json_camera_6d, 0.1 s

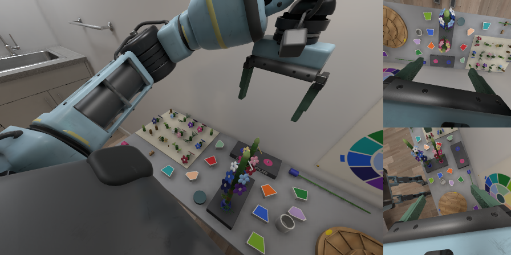R 366 29 166, -29 47 83, 71 -48 52, 110. L 167 -54 321, 0 74 68, -71 -47 52, 110. Base. Head 44 42. Camera 521, 0 -74 -67
{"right": {"position": [0.366, 0.029, 0.166], "rotation": [-0.646, -0.739, 0.190, 0.705, -0.483, 0.519], "gripper": 0.110}, "left": {"position": [0.167, -0.054, 0.321], "rotation": [-0.701, 0.482, -0.526, -0.714, -0.473, 0.517], "gripper": 0.110}, "base": [0.000, 0.000, 0.000], "head": [0.774, 0.736]}

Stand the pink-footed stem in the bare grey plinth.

{"right": {"position": [0.366, 0.029, 0.166], "rotation": [-0.646, -0.739, 0.190, 0.705, -0.483, 0.519], "gripper": 0.110}, "left": {"position": [0.154, -0.051, 0.330], "rotation": [-0.662, 0.515, -0.544, -0.749, -0.451, 0.485], "gripper": 0.070}, "base": [0.000, 0.000, 0.000], "head": [0.774, 0.736]}
